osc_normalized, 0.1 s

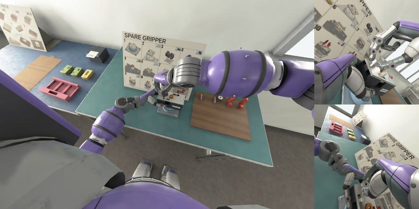R 378 77 990, 0 0 -100, 66 75 0, 18, tips 15 31 124, 24 63 125, 6 64 124, -11 43 56. L 379 46 920, -3 -98 -19, -100 3 0, 50, tips 16 -14 124, 22 -79 126, 5 -79 125, -12 -79 122. Base. Head 15 61. Camera 84 17 1403, 47 13 -87, 26 -97 0

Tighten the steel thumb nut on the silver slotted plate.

[0.001, 0.000, -0.005, 0.006, 0.001, -0.326, 0.95, 0.000, 0.000, 0.000, 0.000, 0.000, 0.000, 0.000, 0.000, 0.000, 0.000, 0.000, 0.000, 0.000, 0.000, 0.000, 0.000, 0.000, 0.000, 0.26, 0.000, 0.000, 0.000, 0.000, 0.000, 0.000, 0.000, 0.000, 0.000, 0.000, 0.000, 0.000, 0.000, 0.000, 0.000, 0.000, 0.000]
